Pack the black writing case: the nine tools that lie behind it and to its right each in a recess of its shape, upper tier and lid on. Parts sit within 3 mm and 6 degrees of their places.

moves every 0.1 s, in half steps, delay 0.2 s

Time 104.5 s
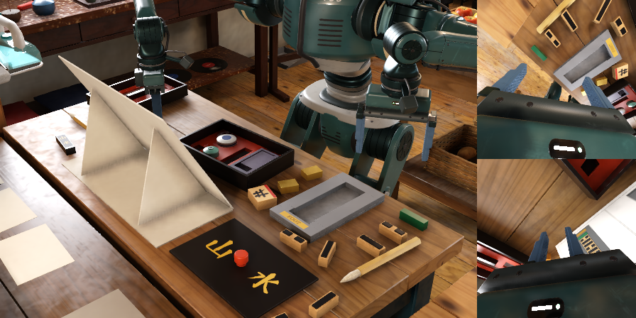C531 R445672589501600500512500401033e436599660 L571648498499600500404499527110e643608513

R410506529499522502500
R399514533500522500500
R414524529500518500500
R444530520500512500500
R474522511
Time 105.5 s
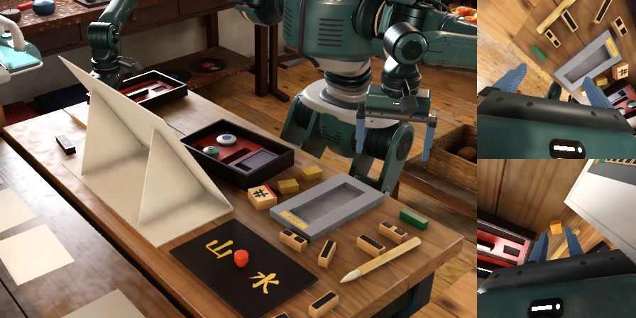C531 R417678598500600501490501401033e436603668 L571649498499600500404499527110e643607513

R500520500
R502538501
R502542501
R500534500
R500518500
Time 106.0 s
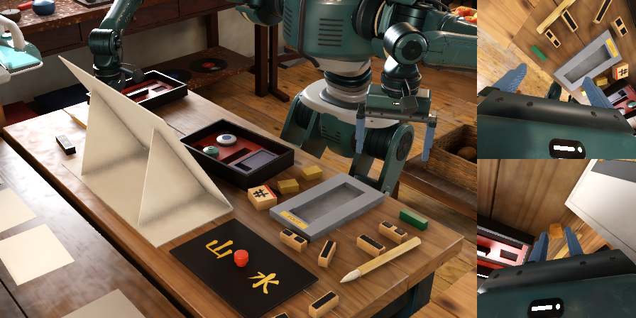C531 R417683598500600501490501401033e436605667 L571649498499600500404499527110e643607513

R500506500
hold
R500500500498500499466
hold
R500500500500500500500
hold
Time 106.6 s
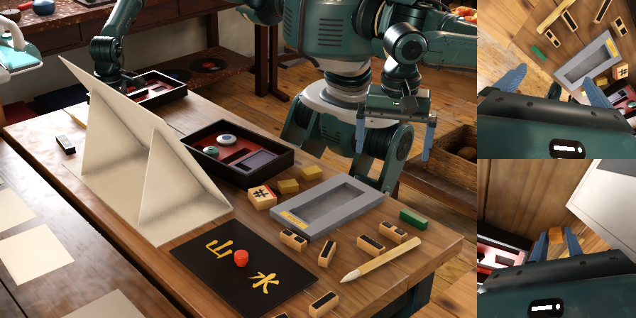C531 R417686598501600500490500401028e436606666 L571649498499600500404499527110e643607513

hold
hold
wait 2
R500482500
R503462497500502500500e503480508
R520440489500510500500e503472503
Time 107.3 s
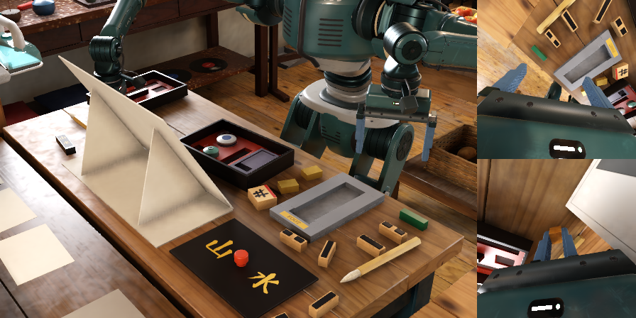C531 R417686598501600501490501401021e436606666 L571649498499600500404499527110e643607513

R542432479500518500500
R569440464500526500500
R594458453501534498500
R608476446501538498500
R611488443500542500500e496478442
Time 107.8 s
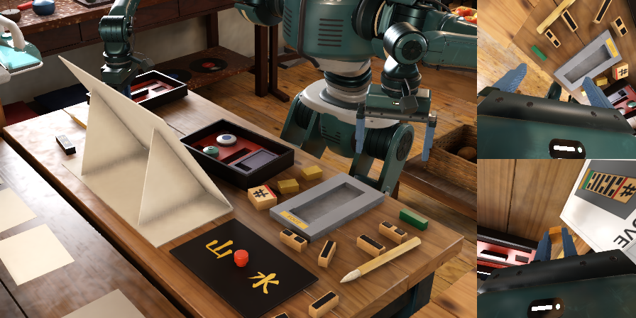C531 R431671591501600500471500404021e436600664 L571648498499600500404499527110e643607513

R613496443500542500500e499476430
R610502445500540500500
R608508446500536500500
R602512448498532499500
R581518458499524497500
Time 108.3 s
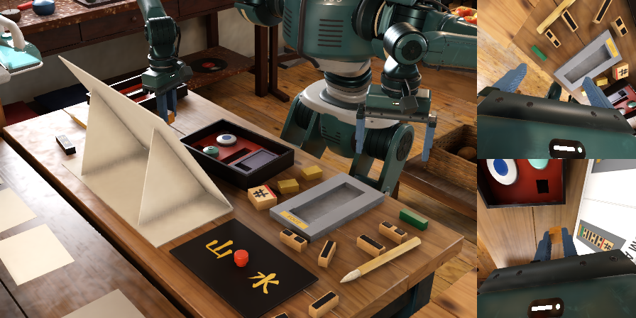C531 R460670577500600501440501420021e437595645 L571649498499600500404499527110e643608513

R553522472501514498500
R525516487
R508506497498502499500
hold
R500500500
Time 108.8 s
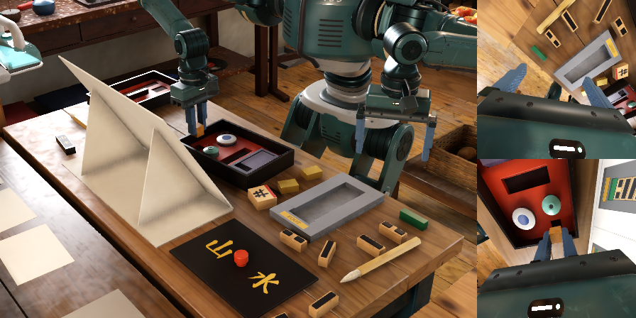C531 R473673571501600501431501428021e438596634 L571649498499600500404499527110e643608513

R500502500
R500516500502500501500
R499530502
R500538500e500512489
R498538499499502502500
